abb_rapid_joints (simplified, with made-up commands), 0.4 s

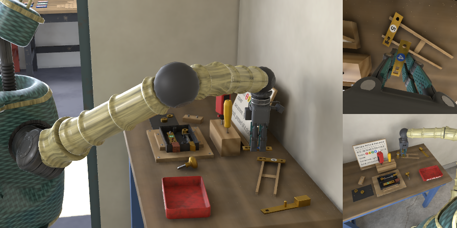R joints 143 47 31 95 -56 -75 59, 753 -414 92, 0 1 -100, -55 -83 -1, 24. Torso joints 464. Base. Camera -381 -1690 852, 49 79 -36, 85 -53 0
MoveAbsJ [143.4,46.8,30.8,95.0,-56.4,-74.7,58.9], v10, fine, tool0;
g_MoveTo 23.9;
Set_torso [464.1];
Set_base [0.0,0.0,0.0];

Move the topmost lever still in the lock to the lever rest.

MoveAbsJ [139.2,44.7,28.4,89.4,-55.2,-71.2,66.5], v200, fine, tool0;
g_MoveTo 22.1;
